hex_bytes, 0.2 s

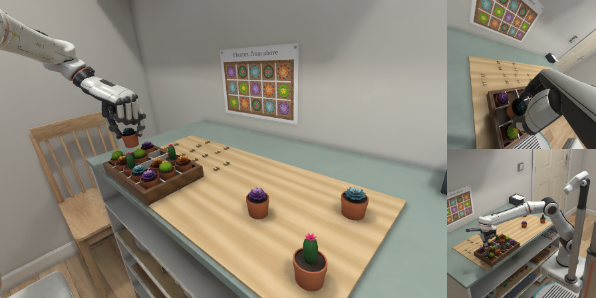R -341 238 787, 1 100 -1, 100 -1 -3, 29, tips 21 32 176, 22 99 178, 9 63 92, -14 59 82, -31 59 74. Base. Camera 375, -4 39 92, 99 10 0

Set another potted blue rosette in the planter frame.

8447B28F8800800800E6C800800800800800800800800800800800800800800800800800800
